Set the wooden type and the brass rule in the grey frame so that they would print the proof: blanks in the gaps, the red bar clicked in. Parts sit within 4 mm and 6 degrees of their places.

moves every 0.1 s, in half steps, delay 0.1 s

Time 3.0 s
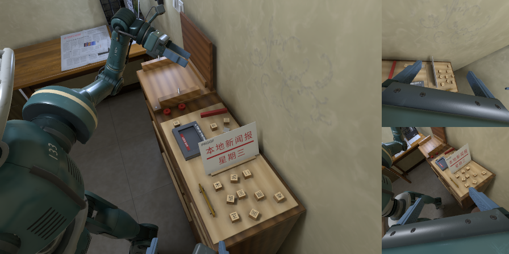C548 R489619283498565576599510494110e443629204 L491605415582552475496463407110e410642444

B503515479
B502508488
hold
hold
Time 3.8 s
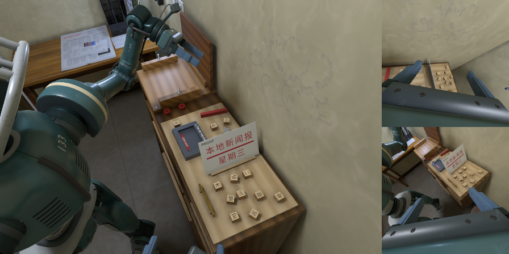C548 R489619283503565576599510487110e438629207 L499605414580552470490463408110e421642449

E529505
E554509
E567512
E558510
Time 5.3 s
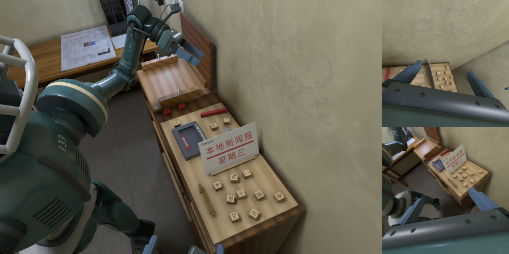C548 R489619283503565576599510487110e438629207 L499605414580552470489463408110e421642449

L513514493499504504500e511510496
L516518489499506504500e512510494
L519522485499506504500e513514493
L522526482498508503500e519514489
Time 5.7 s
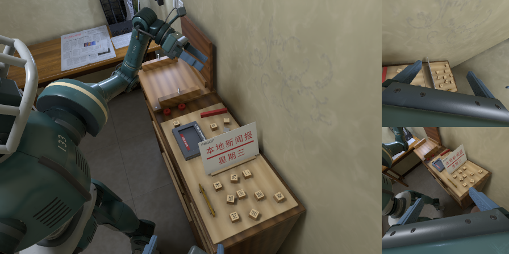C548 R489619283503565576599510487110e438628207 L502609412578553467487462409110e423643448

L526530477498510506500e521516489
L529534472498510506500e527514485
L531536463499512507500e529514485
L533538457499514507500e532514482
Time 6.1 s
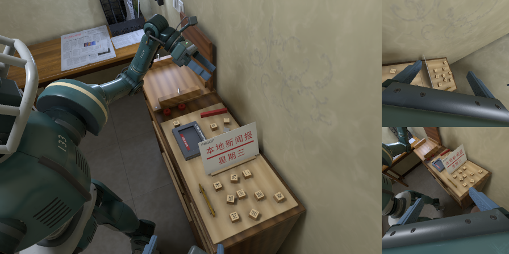C548 R489619283503565576599510487110e438629207 L508615407573556461483460410110e427646446

L534538453501516506500e535512481
L533540444502518507500e539512479
L533540437505518506500e543510477
L534540430505520506500e545508474
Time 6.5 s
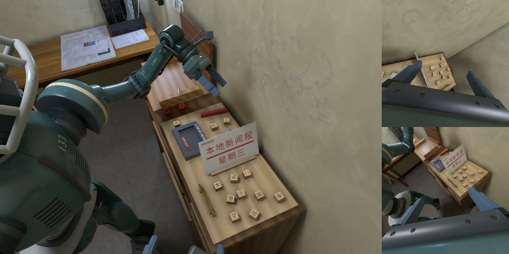C548 R489619283503565576599510487110e438629207 L515624396565561453474460412110e434649442

L531540423506522505500e546506473
L528540418509524505500e548502471
L523538414512524504500
L522538413513524503500
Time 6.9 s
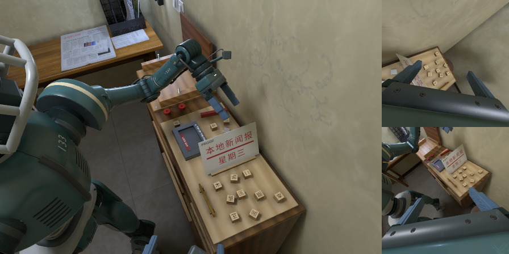C548 R489619283503565576599510487110e438629207 L521632380554566448462464415110e444650436

L517538412516526502500e549490469
L514536413517526501500e549486469
L510534415518526499500e548480471
L507534419522526497500e546478470
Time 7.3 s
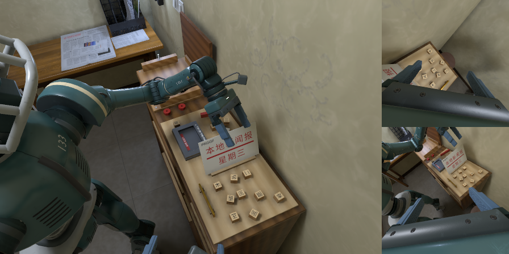C548 R489619283503565576599510487110e437628207 L525640362543573447447473419110e455648429

L505534425524524496500e544470473
L503534431525524497500e542470472
L501534440526522495500e539468472
L500532447526522492500e535466474
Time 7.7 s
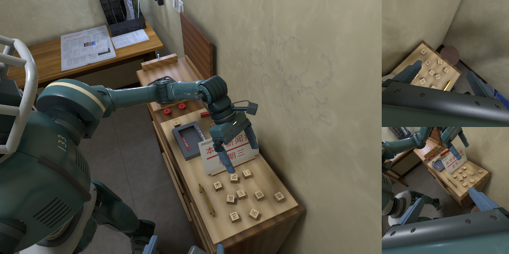C548 R489619283503565576599510487110e438629207 L526647347536581454433489427110e465642423

L501530456526520492500e532466474
L503528464525518494500e530466475
L504526472525516494500e527468475
L504524478526514492500e524470476
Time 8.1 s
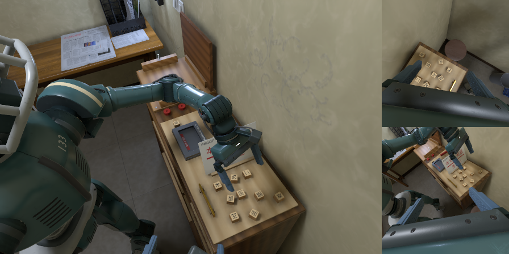C548 R489619283503565576599510487110e438629207 L527654338535587465423505436110e472635417

L505522484523512493500e520468480
L506518489520512493500e515468487
L506516495519510492500e513472487
L507514498518508493500e510476490
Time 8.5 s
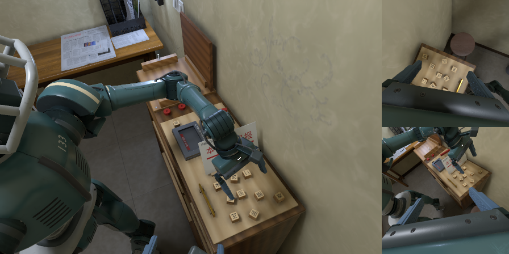C548 R489619283503565576599510487110e438629207 L528658335537590477418520446110e476628413

L506510499514506495500e510480487
L506508502511504496500e506486492
L504506501508504496500e505488494
L502504501506502499500
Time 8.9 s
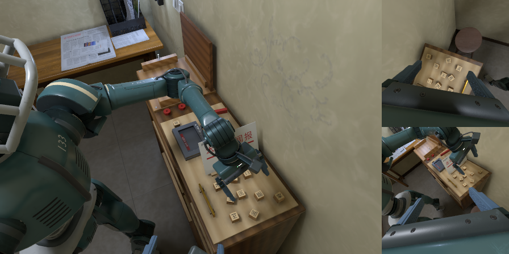C548 R489619283503565576599510487110e437628207 L529660335540591485417528451110e478624411

hold
hold
L503500500500500500460
L512502504498500499460
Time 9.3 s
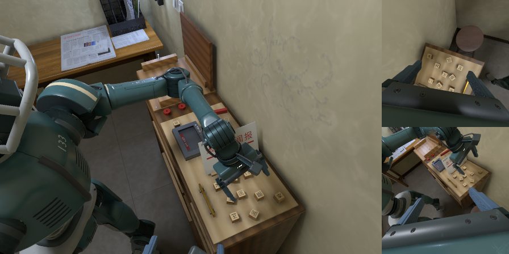C548 R489619283503565576599510487110e438629207 L529660335540591486417529452109e478623410

L524508511497502500460
L544526524497502500460
L563546536497500500460
L577568544500498497462
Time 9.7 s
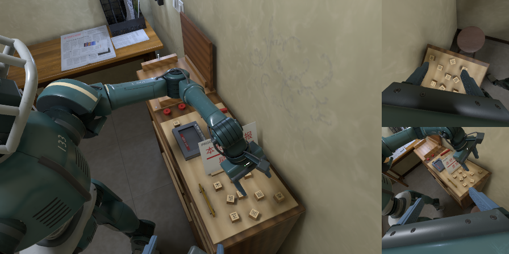C548 R488619283503565576599510487110e438629207 L536664338539591484417528453074e478624411

L580580547502498497500
L578590543499500502500
L572594538490502510500
L555594530479506517500
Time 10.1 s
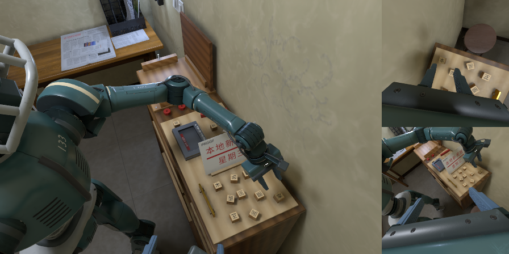C548 R488619283503565576599510487110e438629207 L553681348539591484417527452040e477630409

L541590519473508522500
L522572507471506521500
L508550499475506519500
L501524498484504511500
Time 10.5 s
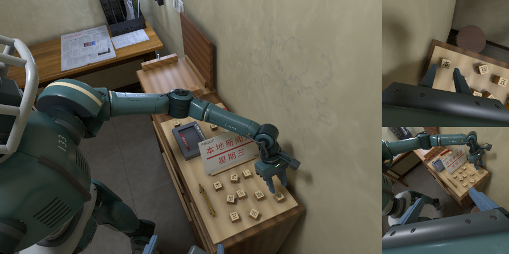C548 R489619283503565576599510487110e438629207 L560698351524591465412505453040e478638401

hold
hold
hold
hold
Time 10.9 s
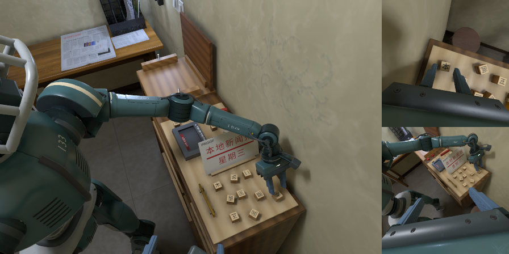C548 R489619283503565576599510487110e438629207 L560700351521590461411500454040e479639397

hold
L500500500
L498500503
L490500513500498500500
L482500524
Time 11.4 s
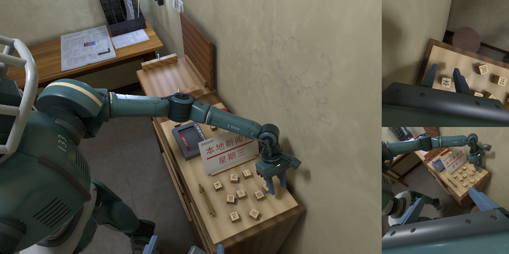C548 R489619283503565576599510487110e438629207 L560700351521590461411500454040e479639398

L473500535502496501500
L473504535500494503500
L479512527
L489520511
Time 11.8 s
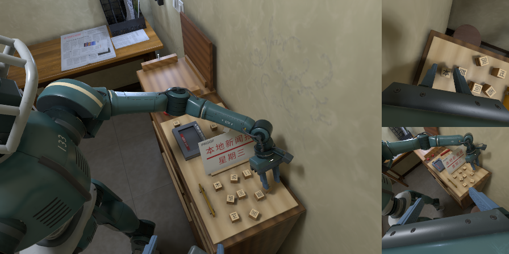C548 R488619283503565576599510487110e438629207 L555700357521590462413500451040e475640407

L497528500500498500500
L501528493
L503522492
L504514495
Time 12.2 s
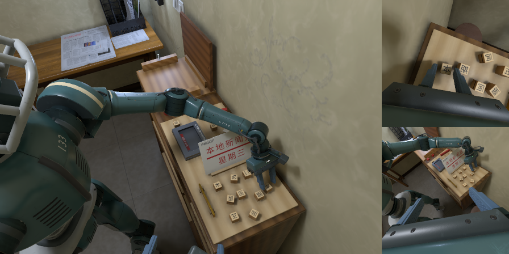C548 R489619283503565576599510487110e438629207 L554705358521590462414499450040e474642408

L502508497
hold
hold
L500500500500500500460
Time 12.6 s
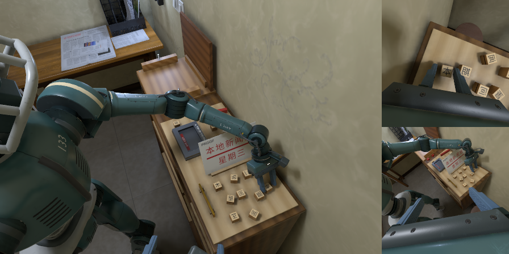C548 R489619283503565576599510487110e438629207 L554707358521590462413499450040e474643406

hold
hold
hold
hold
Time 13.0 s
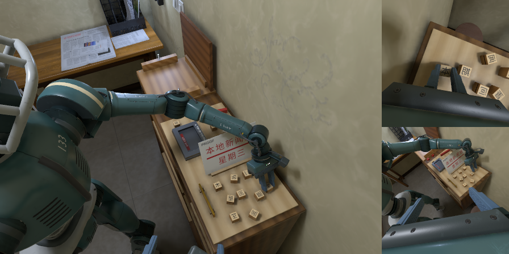C548 R489619283503565576599510487110e438629207 L554707358521590462414499450025e474643406

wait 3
L500492500
L499480502
L499460502
L496444505503498500500
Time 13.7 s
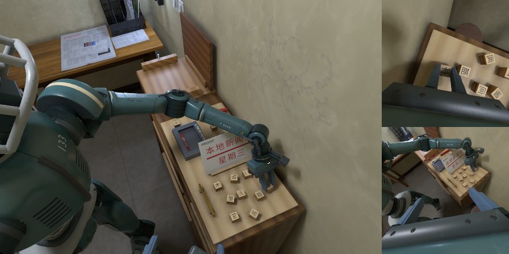C548 R489619283503565576599510487110e438629207 L554705358521590462413499450025e474642407

L484428518511490496500
L467422536517478491500
L451416551523464487500
L440418562525456487500
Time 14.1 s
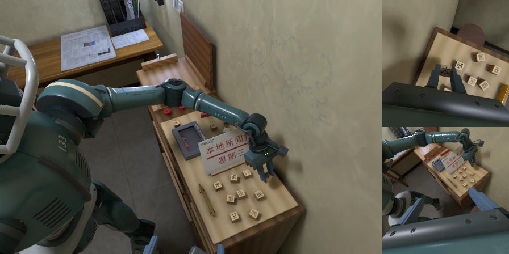C548 R489619283503564576599510487110e438629207 L551691361527592470418506443025e472636416

L433422564523452487500
L429428566514450488500
L425434568504452495500
L421438570496454499500
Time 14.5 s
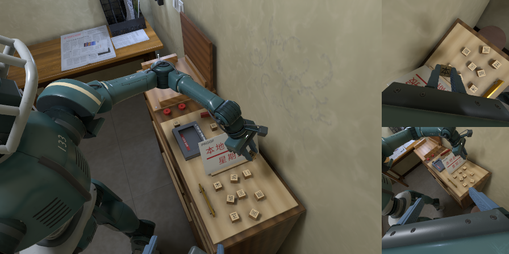C548 R489619283503564576599510487110e438629207 L537675374542591496442523422025e463627431

L415450571490456503500
L409460572489456504500
L407476575491456505500
L404494575492456504500
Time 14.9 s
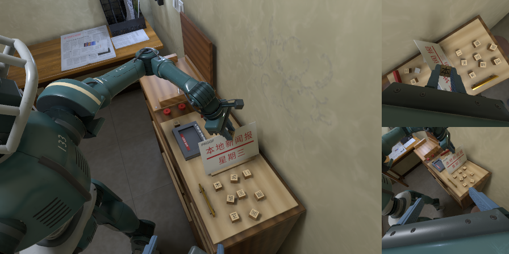C548 R489619283503564576599510487110e438629207 L519664389542591505470519406025e449621444

L409524572491456505500
L417554565487456507500
L435582551486458505500
L453598535486458499500
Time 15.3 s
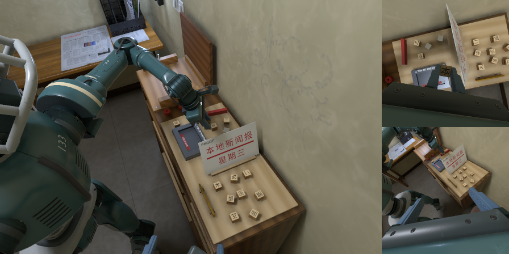C548 R488619283503564576599510487110e438629207 L500668404537592511501511401025e429614453

L471604521489458491500
L485598513493462487500
L495574506497470488500
L500546503499480492500
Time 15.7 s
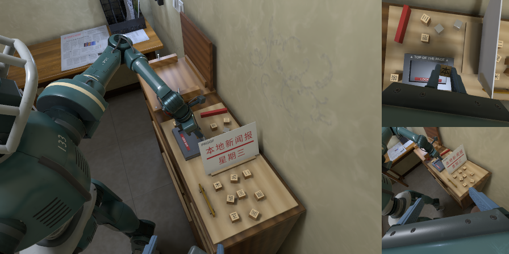C548 R489619283503565576599510487110e438629207 L493689410538591514530502405025e425614454

L500522500
hold
L500500500
hold
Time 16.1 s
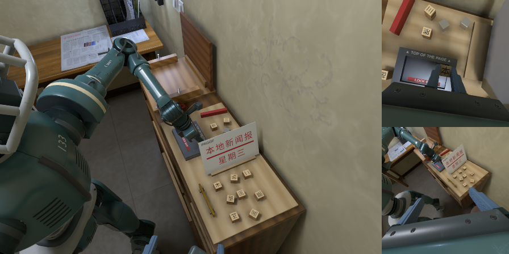C548 R489619283503565576599510487110e438629207 L493695410540590517538501408025e427616453

L502500501
L502506504498498499500
L501516506496498499500
L499526504
L500530500
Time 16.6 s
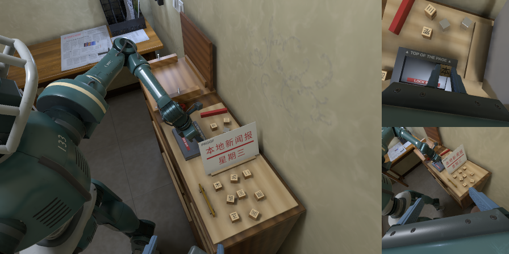C548 R489619283503565576599510487110e438629207 L494697410540590516539499408025e427616453

L501526498
L504520498
L504512498
L505508496
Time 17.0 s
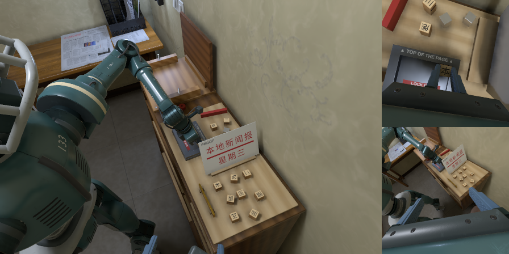C548 R489619283503565576599510487110e438629207 L494702411540590516539499408025e429618453

L505508496
L504508498
L503506500
hold
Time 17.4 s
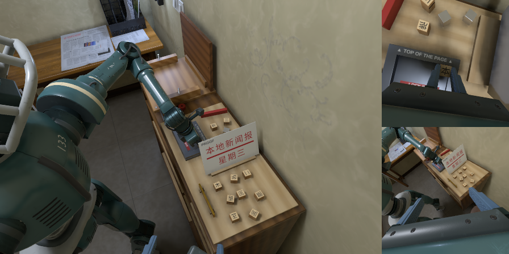C548 R488619283503565576599510487110e438629207 L494704410540590516539499408025e430620452

hold
hold
L503500500501500498510
L503500500501500498505
hold
